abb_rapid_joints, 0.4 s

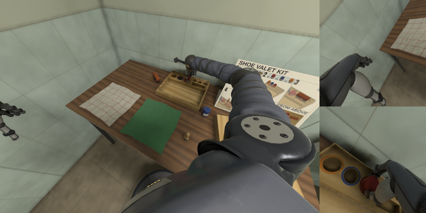R joints 66 62 -77 65 47 -64 75, 594 -603 54, 0 0 -100, 49 -87 0, 33, tips 15 21 124, 24 69 125, 6 69 125, -10 43 56, -22 42 51. L joints 48 46 -21 114 49 -102 32, 543 295 247, 0 0 -100, -100 0 0, 96, tips 15 12 123, 21 -106 124, 4 -106 125, -13 -107 122, -28 -104 102. Torso joints 680. Base. Head -32 52. Camera 114 -40 585, 52 -33 -79, -53 -85 0
T_ROB_R: MoveAbsJ [65.9,62.5,-76.7,65.1,46.7,-64.3,75.2], vmax, fine, tool0;
T_ROB_R: g_MoveTo 33.4;
T_ROB_R: Set_thumb [15.0,20.6,124.3];
T_ROB_R: Set_index [24.3,69.2,125.4];
T_ROB_R: Set_middle [5.8,68.7,125.2];
T_ROB_R: Set_ring [-9.8,42.9,56.0];
T_ROB_R: Set_little [-21.8,42.3,50.8];
T_ROB_L: MoveAbsJ [48.2,46.4,-20.6,113.9,48.6,-102.3,31.8], vmax, fine, tool0;
T_ROB_L: g_MoveTo 96.0;
T_ROB_L: Set_thumb [15.0,12.0,123.1];
T_ROB_L: Set_index [21.1,-105.7,124.2];
T_ROB_L: Set_middle [4.0,-106.2,125.3];
T_ROB_L: Set_ring [-12.6,-106.9,121.5];
T_ROB_L: Set_little [-28.2,-104.4,102.2];
Set_torso [680.2];
Set_base [0.0,0.0,0.0];
Set_head [-31.9,52.0];

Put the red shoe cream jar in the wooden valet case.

T_ROB_R: MoveAbsJ [65.5,62.2,-76.7,64.7,46.6,-63.9,75.4], vmax, fine, tool0;
T_ROB_R: g_MoveTo 18.6;
T_ROB_R: Set_thumb [17.2,49.6,115.4];
T_ROB_R: Set_index [22.0,54.0,121.4];
T_ROB_R: Set_middle [5.5,55.5,120.2];
T_ROB_R: Set_ring [-10.0,42.8,55.9];
T_ROB_R: Set_little [-21.3,41.9,51.1];
T_ROB_L: MoveAbsJ [48.3,46.3,-20.7,113.9,48.5,-102.3,31.8], vmax, fine, tool0;
Set_head [-31.8,52.0];
